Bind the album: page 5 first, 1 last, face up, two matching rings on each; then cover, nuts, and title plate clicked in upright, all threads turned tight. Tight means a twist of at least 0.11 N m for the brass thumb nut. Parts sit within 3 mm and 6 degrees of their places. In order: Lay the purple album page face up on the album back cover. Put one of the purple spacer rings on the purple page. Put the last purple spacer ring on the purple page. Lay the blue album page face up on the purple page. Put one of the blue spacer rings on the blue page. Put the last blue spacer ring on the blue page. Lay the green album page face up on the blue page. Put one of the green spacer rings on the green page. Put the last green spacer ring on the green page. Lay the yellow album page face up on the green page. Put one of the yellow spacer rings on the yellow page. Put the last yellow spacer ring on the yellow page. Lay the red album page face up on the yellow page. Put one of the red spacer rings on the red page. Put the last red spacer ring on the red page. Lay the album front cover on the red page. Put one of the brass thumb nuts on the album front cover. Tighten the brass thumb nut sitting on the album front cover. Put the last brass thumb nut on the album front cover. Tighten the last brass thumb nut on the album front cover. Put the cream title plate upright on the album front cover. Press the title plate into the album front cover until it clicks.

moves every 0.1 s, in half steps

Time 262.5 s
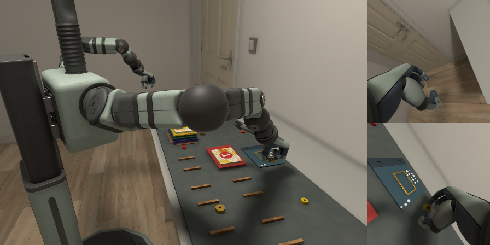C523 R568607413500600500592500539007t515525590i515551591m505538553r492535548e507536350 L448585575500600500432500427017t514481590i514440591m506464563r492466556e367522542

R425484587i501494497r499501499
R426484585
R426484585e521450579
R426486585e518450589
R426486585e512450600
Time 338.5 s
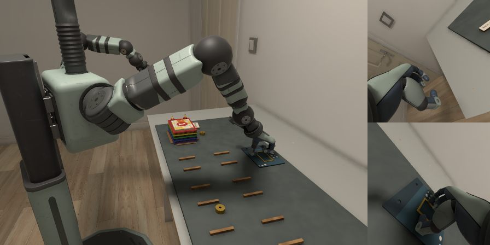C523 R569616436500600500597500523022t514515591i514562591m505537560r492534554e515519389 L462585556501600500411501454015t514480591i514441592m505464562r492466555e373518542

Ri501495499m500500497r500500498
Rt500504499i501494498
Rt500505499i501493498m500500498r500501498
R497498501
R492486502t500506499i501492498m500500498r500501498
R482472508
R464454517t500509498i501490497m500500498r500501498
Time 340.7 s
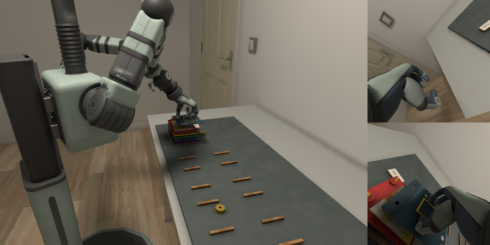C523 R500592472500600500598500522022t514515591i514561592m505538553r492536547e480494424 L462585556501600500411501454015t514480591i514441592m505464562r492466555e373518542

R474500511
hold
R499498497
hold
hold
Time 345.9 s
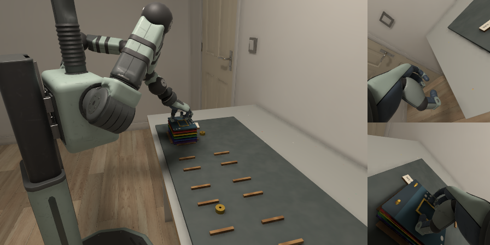C523 R496599480498599510598499522023t514515591i514562592m505538553r492536547e480498432 L462585556501600500411501454015t514480591i514441592m505464562r492466555e373518542

Rt499497500i499504500m500499503r500499503
Rt498496500i499506500m500500505r500498505
R499498497i499505499m500500505r500498506
Rt499499499m500500505r500499505
R499496497t501500499m500499504
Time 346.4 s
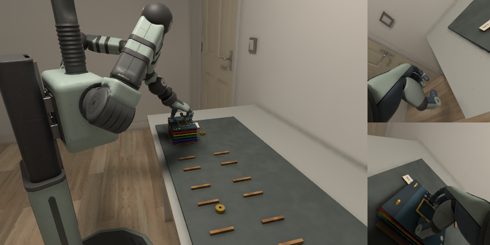C523 R496599480498599510598499522030t512511591i513568591m505537559r492534553e480498432 L462585556501600500411501454015t514480591i514441592m505464562r492466555e373518542

R500486496m500499503r500500502
R500474496m500500502e504492484
R499464497r500500501
R498458499
R499460497
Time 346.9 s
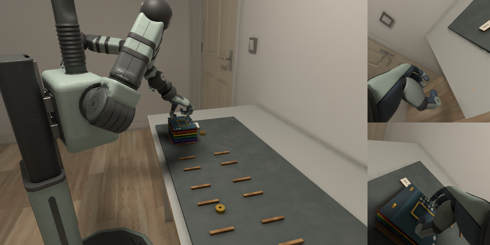C523 R496592480498599511598499522029t513511590i513568591m505537562r492534555e479495427 L462585556501600500411501454015t514480591i514441592m505464562r492466555e373518542

R499468497
R499482497
hold
hold
hold
B498505500
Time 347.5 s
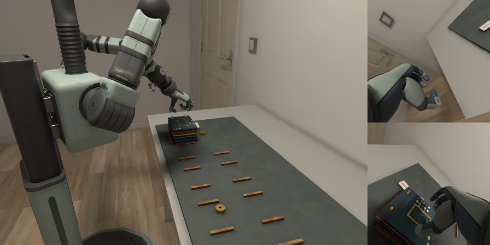C523 R496588480498599510598499522029t513511590i513568591m505537562r492534555e478493424 L462585556501600500411501454015t514480591i514441592m505464562r492466555e374518542

B494516500
B488530500
B483542501
B480550501
B480553501
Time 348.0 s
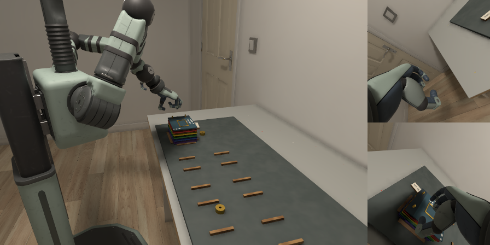C523 R481588489498599511598499522029t513511590i513568591m505537562r492534555e463493433 L447585565501600500411501454015t514480591i514441592m505464562r492466555e358518551

B481550501
B484542501
B488531501
B494516500
hold
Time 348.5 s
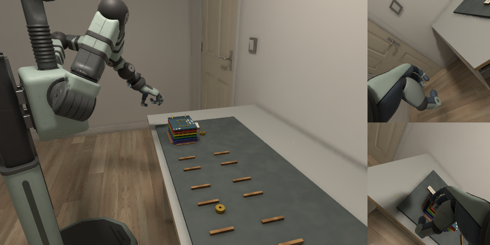C523 R462588501499599510598499522029t513511590i513568591m505537562r492534555e446493444 L428585577501600500411501454015t514480591i514441592m505464562r492466555e341518562

hold
hold
hold
hold
hold
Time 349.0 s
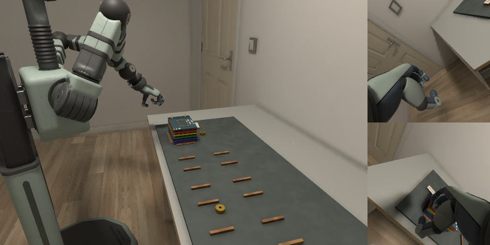C523 R463588501498599510598499522029t513511590i513568591m505537562r492534555e446493445 L429585576501600500411501454015t514480591i514441592m505464562r492466555e341518562

hold
hold
R513498475500498500500t500502500i500498500
R528496454498494499500t500504500
R543500430498490499500t500503500i500497500
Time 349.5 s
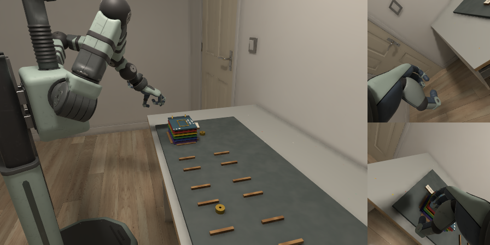C523 R466588496499600510597499524027t513513590i513567591m505537562r492534555e448492440 L429585577501600500411501454015t514480591i514441592m505464562r492466555e341518562

R553508415498490499500t500501500i500499500
R561512405498488499500t500501500 L499498497
R561512404498488499500t500503499i500496499m500500499r500500499
R561514405498488499500t500499500i500499500m500499500r500500501e562532381
R561514405498488499500t500499500i500499500r500500501e558546368
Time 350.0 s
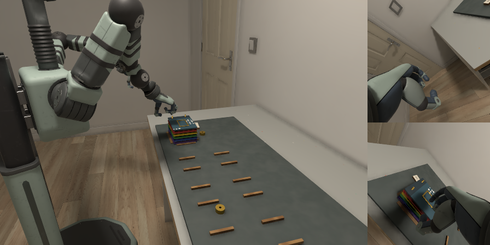C523 R481591473498600508594499534022t513516590i514563591m505537562r492534555e463495415 L429585576501600500411501454015t514480591i514441592m505464562r492466555e341519562

R560514403498488499500t501503500i501496500m500500499r500500499e547560355
R559514400498488499500t500499500i500499500m500501500r500499500e528574344
R557514399497490496500t500503499i500496499r500500499e512594340
R553514403497490496500t500499500i499502500m500500501r500500501
R539512419496490498500e495630372
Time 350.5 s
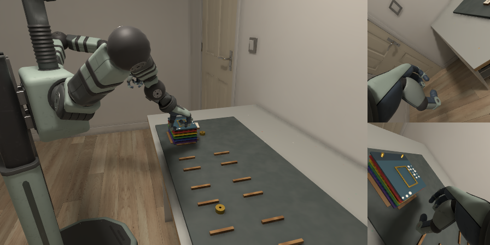C523 R496595448499600506590498543020t513516590i514561591m505537562r492534555e469516374 L429585576501600500411501454015t514480591i514441592m505464562r492466555e341519562

R527510437498490499500e501660405
R524508447498492499500e501668435
R523508449498494499500
R517506457
R509506466498498499500e489564492
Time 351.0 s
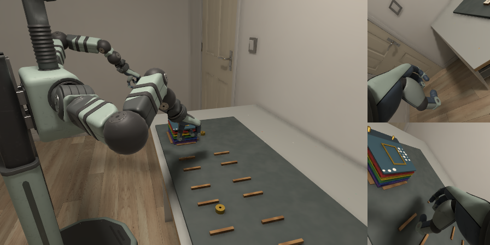C523 R503598434498600506587499549023t513515590i513563591m505537562r492534556e467555358 L430585576501600500411501454015t514480591i514441592m505464562r492466555e341519562

R506504472498496499500e483530489
R509504471e480516487
R510502469498498499500e479516484
R511500472498498499500e483522486
R510502469500496500500e481520489
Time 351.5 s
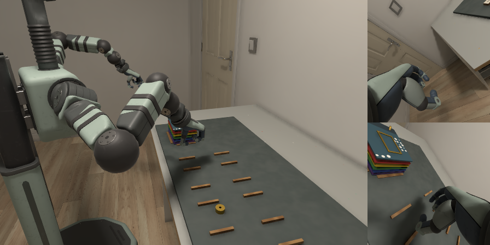C523 R505599427499600504586499551023t513515590i513563591m505537562r492534556e462563355 L429585576501600500411501454015t514480591i514441592m505464562r492466555e341518562

R517508448500494500500e463532480
R527512417498490499500e446540473
R531516396496488498500e438532468
R530516391496488498500e441512470
R527516392496488498500e446496473
